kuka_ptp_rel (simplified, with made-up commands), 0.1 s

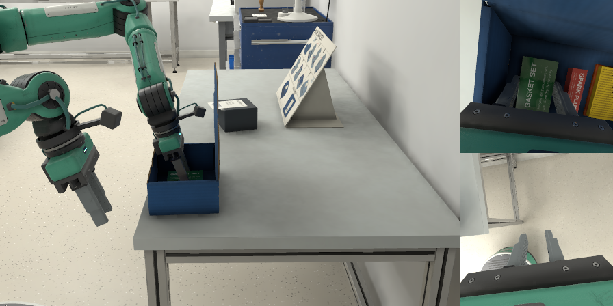R joints 66 84 -63 130 76 -79 46, 479 -401 943, 35 0 -94, 0 -100 0, 30. L joints 95 23 -116 102 70 -63 87, 598 62 798, 30 1 -95, 0 -100 -1, 56. Torso joints 569. Base. Camera 648 -1178 1349, 5 93 -37, 100 -6 -1

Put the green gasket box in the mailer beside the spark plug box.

R: GRIP(36.3)
L: GRIP(70.9)
